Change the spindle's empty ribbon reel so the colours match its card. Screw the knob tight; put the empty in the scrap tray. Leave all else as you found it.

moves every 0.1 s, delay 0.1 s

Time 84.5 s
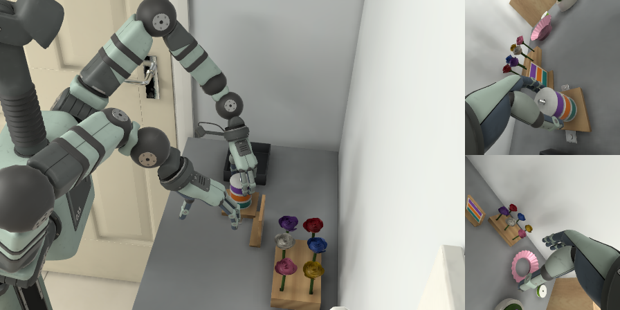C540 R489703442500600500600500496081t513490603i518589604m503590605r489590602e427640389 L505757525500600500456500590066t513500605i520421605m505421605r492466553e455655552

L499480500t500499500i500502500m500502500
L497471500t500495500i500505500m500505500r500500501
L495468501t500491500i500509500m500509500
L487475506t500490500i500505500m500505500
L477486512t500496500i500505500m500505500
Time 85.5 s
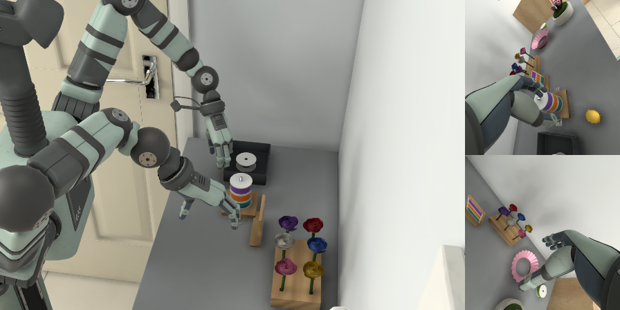C540 R489703442500600500600500496081t513490603i518589604m503590605r489590602e427640389 L486745536500600500456500590048t513491605i520431605m505431606r492466555e435644557

L486538508t500499500i500501500m500501500r499500500
L493535503r499500500
L497524500t500503500r500500501
L498512499
L498504499
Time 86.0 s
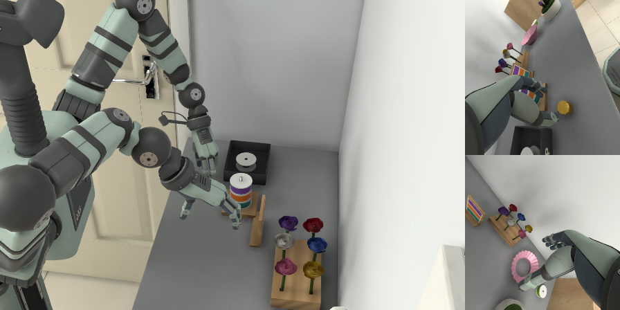C540 R489703442500600500600500496081t513490603i518589604m503590605r489590602e427640389 L481760539500600500456500590045t513490605i520432605m505432605r491466555e442651562

hold
hold
hold
hold
hold
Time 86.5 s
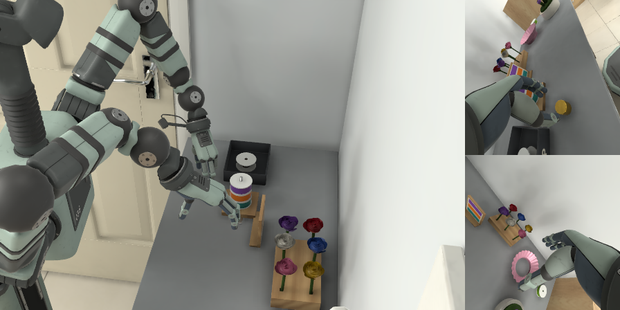C540 R489703442500600500600500496081t513490603i518589604m503590605r489590602e427640389 L480761539500600500456500590045t513490604i520432605m505432605r492466556e443652562

L498507500
L498516501t500498500i500502500m500502500
L498521501t500494500i500503500m500503500r500500499
L499522500t500498500i500501500m500501500
L499519500
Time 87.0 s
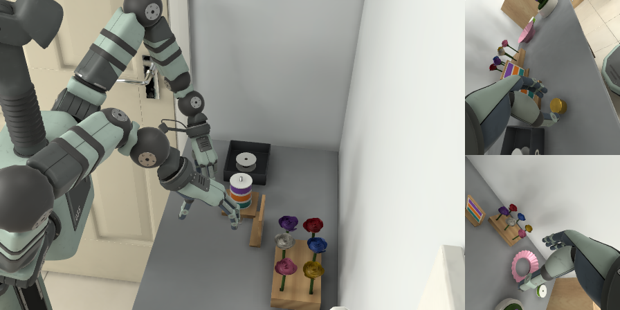C540 R489703442500600500600500496081t513490603i518589604m503590605r489590602e427640389 L480767539500600500456500590042t513488604i520433605m505433605r492466556e447656564

L499515499
L499509499
hold
hold
Lt500499500i500502500m500502500
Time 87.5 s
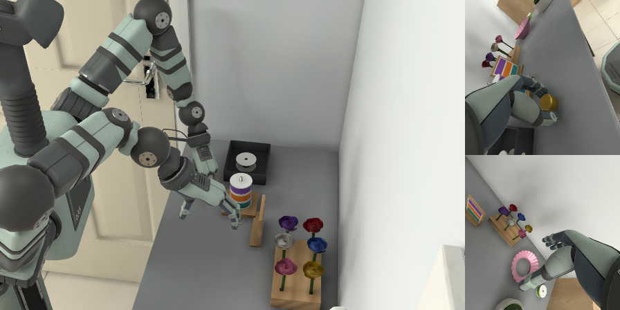C540 R489703442500600500600500496081t513490603i518589604m503590605r489590602e427640389 L480774539500600500456500590041t513487604i520433605m505433605r492466555e451662566

Lt500495500i500505500m500505500
Li500505500m500505500
Li500505500m500505500
Lt500496500i500505500m500505500
Lt500496500i500505500m500505500
hold
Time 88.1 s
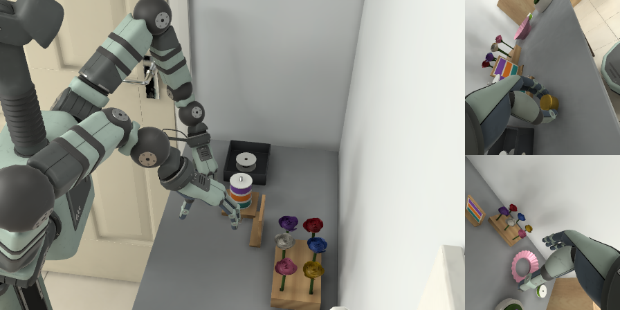C540 R489703442500600500600500496081t513490603i518589604m503590605r489590602e427640389 L480774539500600500456500590028t513482605i520441606m505441606r492466555e451662566

Lt500494499i499504499m500504499
Lt502477493i498511497m500511496r500500498
Lt504464485i498518494m499517492
L499498500t504464484i498518494m499517492r500500498
L499490500t504466485i498519494m500518492r500500498
L499480499t503470488i498517495m500516494r500500498
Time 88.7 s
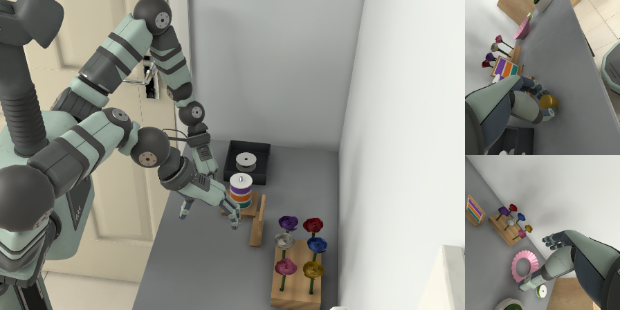C540 R489703442500600500600500496081t513490603i518589604m503590605r489590602e427640389 L480773540500600500456500590023t513479604i520443605m504443605r492466553e450661566

L499467499t502475491i498514496m500513495r500500498
L499456499t502482494i498510497m499510496r500500498
L499448499t502486496i498507498m500507497r500500498
L501446498t501490498i499506499m501506498r500500498
L508451494t501492499i499504499m501504499r500499498e482474472
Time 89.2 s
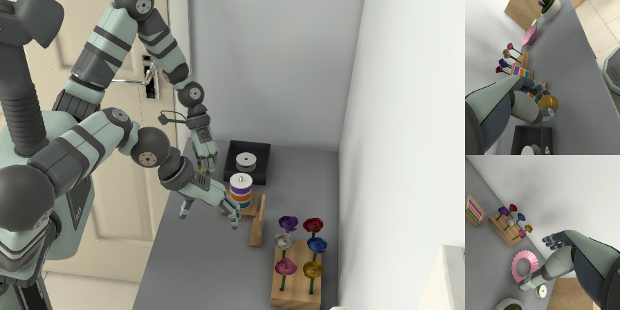C540 R489703442500600500600500496081t513490603i518589604m503590605r489590602e427640389 L480756540500600500456500590024t512480604i520443605m505443605r492466550e440648560

L518461489t501494499i499503499m500503499e499483467
L531476481e514496475
L541488475t501489498i499504499m500504499r500499499e521506486
L543496474t501484496i499507498m500507498r500499500e526511491
L538499476t502476492i499511497m500511496e525512492
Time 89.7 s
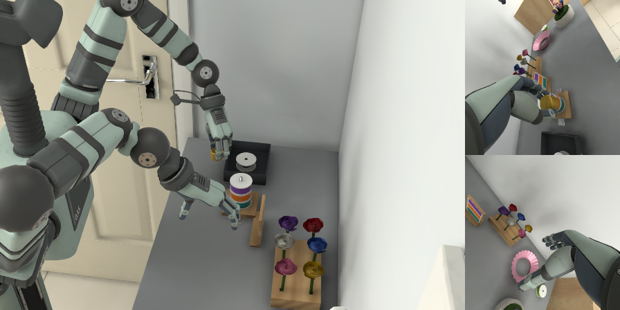C540 R489703442500600500600500496081t513490603i518589604m503590605r489590602e427640389 L494739531499600501457499590026t513481605i520443605m505443605r492465548e442642547

L526501483499500499500t502475492i499512497m500512496e520511495
L514503490r500500499
L505503496t502477493
L501502499t502479494i498510497m499511496
L500500500t502484496i498508498m499508497
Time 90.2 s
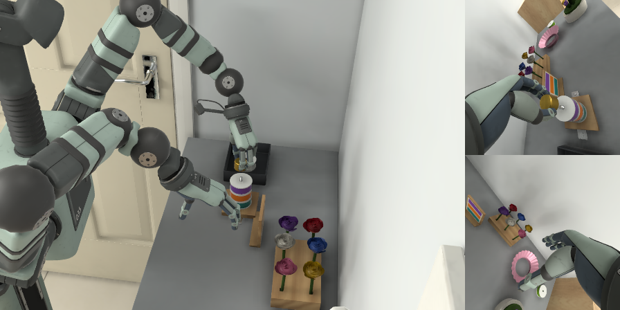C540 R489703442500600500600500496081t513490603i518589604m503590605r489590602e427640389 L505740525500600500457500590024t513480604i521443605m506443605r492464548e447645545

Lt501488497i499506499m499506498
Lt501491498i499505499m500505498
Lt501492498i499504499m500504499
L499500499t501493499
L499508499t501488498i499506499m500505499
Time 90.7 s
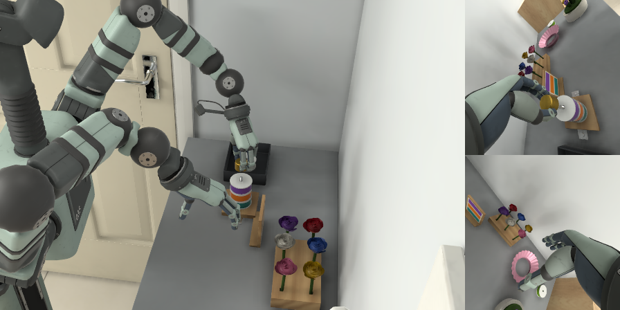C540 R489703442500600500600500496081t513490603i518589604m503590605r489590602e427640389 L505740525500600500457500590025t513481604i520443605m505443605r492464547e448646545

L498516500t501482495i499508498m500508497
L498517500t502480495i499509498m500509497
L499512500t501482495m500508497
L499509499t501484496i499508498
L498507499t501486497i499507498m500507498
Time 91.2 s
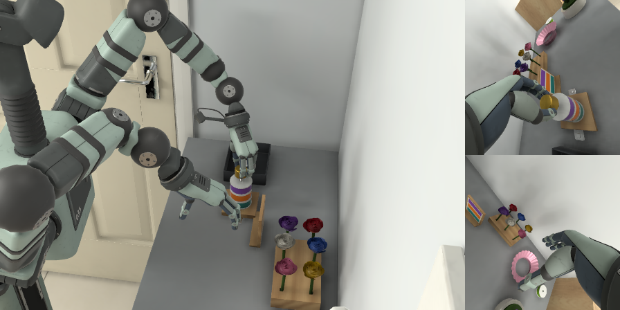C540 R489703442500600500600500496081t513490603i518589604m503590605r489590602e427640389 L505747525500600500457500590024t513480604i520443606m505443605r492464547e451649546

Lt501487497m500506498
L498501500t501488497i499506498
Lt501489497m500505498
Li499505499
Lt502485497i499507499m500507498
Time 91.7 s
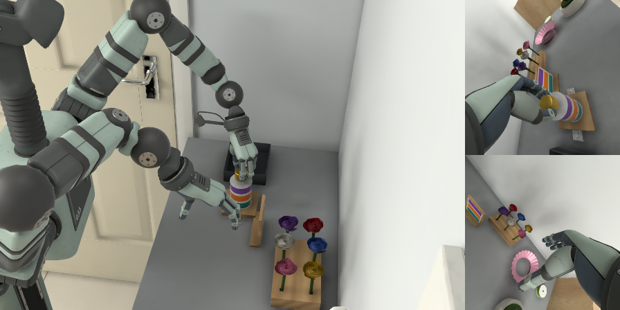C540 R489703442500600500600500496081t513490603i518589604m503590605r489590602e427640389 L505749525500600500457500590025t512481604i520443605m505443605r492464547e452650546

L499501499t502479494i499510497m500510496
L499502499t503477493i499512497m500511496
L499503500t502479494i499511497
L499502500500503500500t503481495i498509498m500510497
L498501500500520500500t503483496m500509497
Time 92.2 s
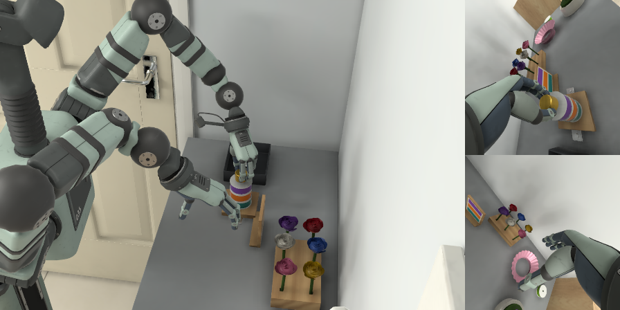C540 R489703442500600500600500496081t513490603i518589604m503590605r489590602e427640389 L505750525500600500457500590024t512479604i521443606m505442605r492464547e453651546

L498500500500538500500t503486497i499507498m500508498
L499500500500548500500t502489497i499506498m500506498
L499500500500550500500t502491498i500505498m500505498
L499500500500550500500t501492498i499505499
L498500500499550500500t501489497i499506498m500506498
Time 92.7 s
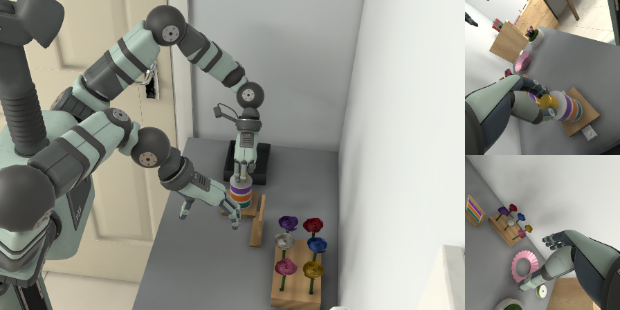C540 R489703442500600500600500496081t513490603i518589604m503590605r489590602e427640389 L505750526500600500526500597025t513480604i520442605m505442605r492464547e464662546

L498500500499550500500t501482495i499510498m500509497
L499500500500549500500t502475492i498513497m500512496
L499499500500550499500t502472490i498514496m500513495
L499499500500549499500t501479494i498511497m500510497
L498500500500549500500t500493499i500504499m500504499
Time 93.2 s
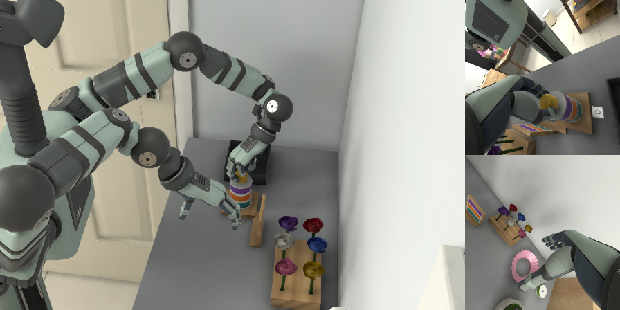C540 R489703442500600500600500496081t513490603i518589604m503590605r489590602e427640389 L506750526500600500592500540023t514479604i520443606m505443605r492464547e473673538

L499500500500546500500t500501500i501500500m499500500e506503461
L499500500500532500500t500501500i500499500m500499500
Lt500501500i500499500
L499500501500494500500t500501500i499499500m500499500
L499499501500478500500t499503499i500497499m500497499
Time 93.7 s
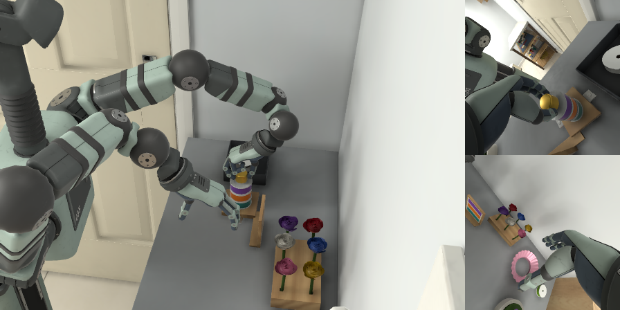C540 R489703441500600500600500496081t513490603i518589604m503590605r489590602e427640389 L506750526500600500599500486028t514482605i521441606m505441606r492464547e474674526

L499498501500462500500t499507499i500492499m500492499r500501502
L498498501501450500500t499506500i500493500r500501504
L498498501501445500500t499503500i500496500m500495500r500502505
L498498500500444500500r500501505
L498498499500444500500r500501504
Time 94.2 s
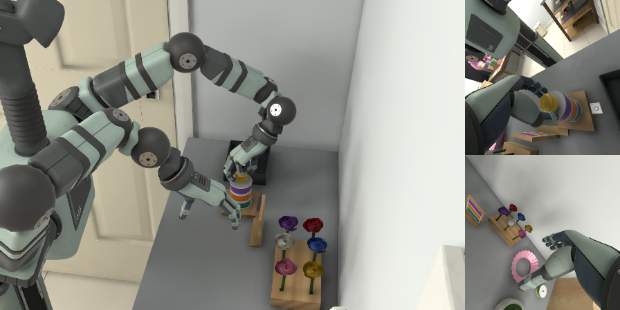C540 R489703442500600500600500496081t513490603i518589604m503590605r489590602e427640389 L506750526500600500580500560041t513488604i520434605m505433605r492466551e468668544

L498499499500444500500r500500503e475475522
L498499499501445500500
L498499500501445500500
L499499499500445499500
L499499499500445499500
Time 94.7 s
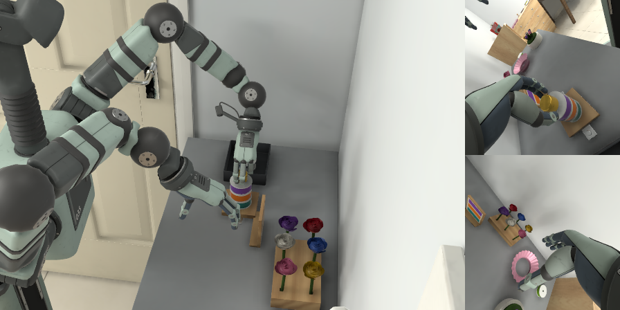C540 R489703442500600500600500496081t513490603i518589604m503590605r489590602e427640389 L505750526499600500492500600041t513487604i520434605m505433605r492466555e455654552

L499499499501444499500e479477490
L499499499501445500500
L500499498501445500500
L500499498500445499500
L500498498500447499500e496487452
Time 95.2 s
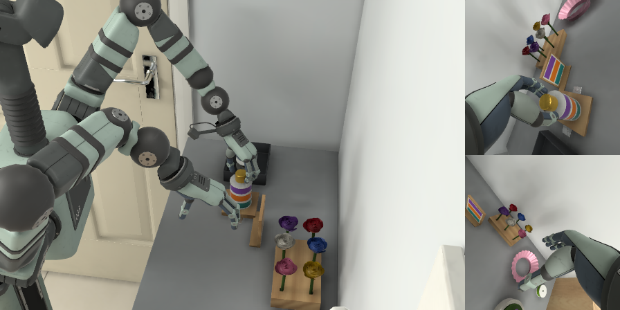C540 R489703442500600500600500496081t513490603i518589604m503590605r489590602e427640389 L505750525499600500417499556041t513487604i520434605m505433605r492466555e447645545

L500498498500449499500e499493459
L501499499500448499500e505500468
L501499500500447499500e509505462
L501498500500446499500
L500499500500444500500
